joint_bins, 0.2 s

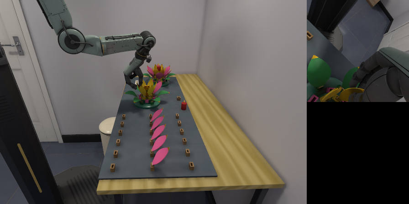R joints 13 7 86 19 -109 -157, 470 -40 123, 32 1 -95, -76 60 -26, 9, tips 20 41 149, 32 69 150, 8 70 150, -13 51 69. Torso joints 840. Base. Camera -52 -815 509, 56 68 -47, 77 -64 0

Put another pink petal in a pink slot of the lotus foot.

129 124 142 130 122 135 46 128 127 128 127 129 128 128 130 128 128 127 131 128 128 128 128
